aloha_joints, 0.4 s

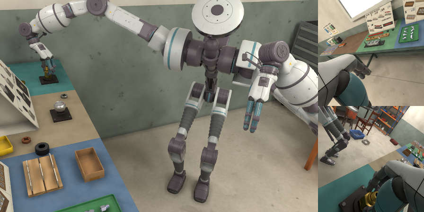R joints 28 116 -62 55 4 92 37, 297 -924 867, -1 0 -100, 35 94 0, 34, tips 21 30 154, 34 85 155, 9 85 155. L joints 104 52 -28 129 69 -115 53, 619 256 1081, 0 0 -100, -100 0 0, 119, tips 21 14 152, 30 -130 154, 6 -130 154. Torso joints 279. Base. Camera 1646 207 1675, -82 -25 -52, -34 94 8
[1.812, 0.914, -0.494, 2.249, 1.197, -2.012, 0.926, 1.00, 0.021, 0.014, 0.152, 0.030, -0.130, 0.154, 0.006, -0.130, 0.154, 0.494, 2.017, -1.081, 0.963, 0.065, 1.610, 0.643, 0.29, 0.021, 0.030, 0.154, 0.034, 0.085, 0.155, 0.009, 0.085, 0.155, 0.279, 0.000, 0.000, 0.000]

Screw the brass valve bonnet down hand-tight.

[1.807, 0.917, -0.494, 2.250, 1.195, -2.009, 0.925, 1.00, 0.021, 0.014, 0.152, 0.030, -0.130, 0.154, 0.006, -0.130, 0.154, 0.552, 2.076, -1.222, 1.078, 0.280, 1.425, 0.850, 0.15, 0.023, 0.045, 0.150, 0.033, 0.077, 0.153, 0.009, 0.078, 0.152, 0.280, 0.000, 0.000, 0.000]
